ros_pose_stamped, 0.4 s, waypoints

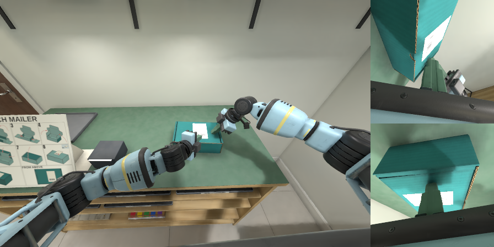R 591 -187 973, 21 45 -87, -98 11 -17, 0. L 537 -99 993, 75 -56 -35, 40 -5 92, 0. Base. Head -4 40. Camera 138 -5 1419, 76 -6 -64, -7 -100 0
right_pose: {position: {x: 0.5912, y: -0.1875, z: 0.9734}, orientation: {x: -0.660, y: 0.707, z: 0.096, w: 0.235}}
right_gripper: {position: 0.0000}
left_pose: {position: {x: 0.5371, y: -0.0993, z: 0.9932}, orientation: {x: 0.696, y: 0.439, z: 0.201, w: 0.531}}
left_gripper: {position: 0.0000}
base: {forward: 0.0000, left: 0.0000, turn_left: 0.000}
head: {pan: -0.072, tilt: 0.699}

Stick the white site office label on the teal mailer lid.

right_pose: {position: {x: 0.5912, y: -0.1875, z: 0.9665}, orientation: {x: -0.660, y: 0.708, z: 0.097, w: 0.231}}
right_gripper: {position: 0.0005}
left_pose: {position: {x: 0.5831, y: -0.1233, z: 1.0092}, orientation: {x: 0.720, y: 0.538, z: 0.138, w: 0.417}}
left_gripper: {position: 0.0003}
head: {pan: -0.074, tilt: 0.699}
